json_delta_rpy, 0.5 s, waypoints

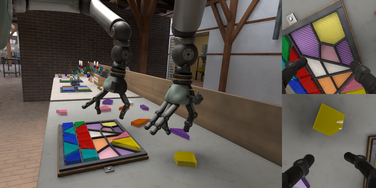R 561 -202 84, 0 0 -100, -99 15 0, 51, tips 0 -35 145, 23 102 129, 0 34 146, -23 99 132. L 436 45 82, -14 6 -99, 80 -59 -15, 74, tips 0 46 145, 23 -102 130, 0 -45 146, -23 -101 131. Base. Camera 155 -595 298, 54 82 -19, 84 -54 5

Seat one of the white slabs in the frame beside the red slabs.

{"right": {"position": {"x": -0.4, "y": -0.1, "z": -0.5}, "rotation": {"roll": 0.0, "pitch": 0.1, "yaw": 0.0}, "thumb": {"thumb_x": 0.0, "thumb_y": -0.4, "thumb_z": 0.0}, "index": {"index_x": 0.0, "index_y": 0.0, "index_z": 0.4}, "middle": {"middle_x": 0.0, "middle_y": 0.0, "middle_z": -0.2}, "ring": {"ring_x": 0.0, "ring_y": 4.1, "ring_z": -4.1}}, "left": {"position": {"x": 175.7, "y": 91.8, "z": -6.7}, "rotation": {"roll": -2.6, "pitch": -5.3, "yaw": -31.9}, "grip": 0.59, "thumb": {"thumb_x": 0.0, "thumb_y": 0.4, "thumb_z": 0.0}, "index": {"index_x": 0.0, "index_y": 0.5, "index_z": 0.7}, "middle": {"middle_x": 0.0, "middle_y": -0.5, "middle_z": 0.3}, "ring": {"ring_x": 0.0, "ring_y": -2.3, "ring_z": -2.2}}, "base": {"forward": -0.2, "left": -0.1, "turn_left": 0.0}}
